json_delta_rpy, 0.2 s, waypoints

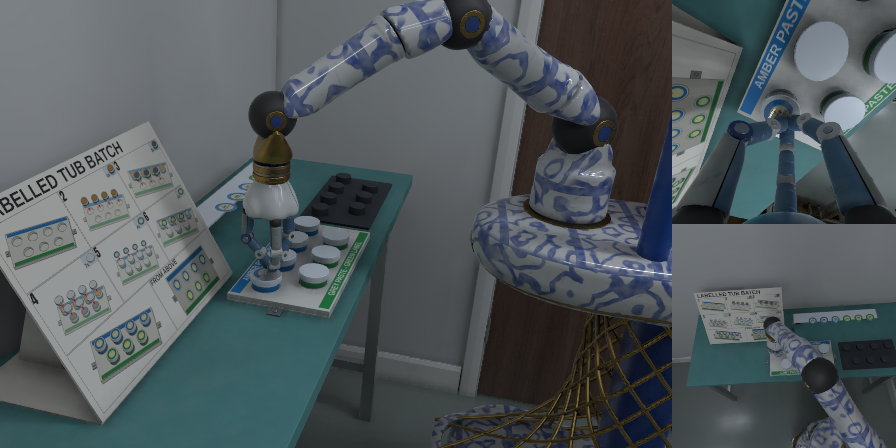R 567 265 61, 0 0 -100, -100 6 0, 0, tips 0 -2 144, 5 7 146, -5 7 146. Base. Camera 308 1246 578, 14 -91 -40, -98 -18 6

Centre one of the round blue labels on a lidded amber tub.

{"arm": {"position": {"x": 0.6, "y": 0.2, "z": -5.2}, "rotation": {"roll": 0.5, "pitch": 7.0, "yaw": -0.5}, "grip": 0.29, "thumb": {"thumb_x": 0.0, "thumb_y": 23.9, "thumb_z": -18.7}, "index": {"index_x": -31.8, "index_y": -22.3, "index_z": -34.4}, "middle": {"middle_x": 32.4, "middle_y": -22.5, "middle_z": -34.7}}}
